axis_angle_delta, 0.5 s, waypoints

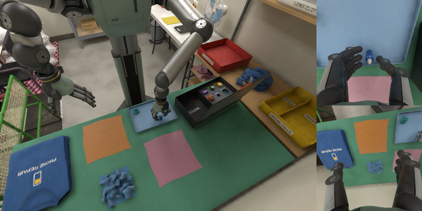R 515 -325 355, 0 0 -100, 0 100 0, 126, tips 0 -75 145, 23 74 147, 0 74 147, -23 74 147. L 504 62 48, -1 0 -100, 14 99 0, 34, tips 0 26 145, 23 -25 147, 0 -25 147, -23 -25 146. Base. Camera 955 -128 820, -55 21 -81, 35 94 0

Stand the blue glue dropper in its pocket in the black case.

left position: 0.0 -0.1 -0.4; rotation: -0.87 -0.47 -0.15 0.1; gripper: 2.7; thumb: 0.0 -0.4 0.0; index: 0.0 0.4 0.0; middle: 0.0 0.5 0.0; ring: 0.0 0.4 0.0
base: 0.0 0.0 0.0
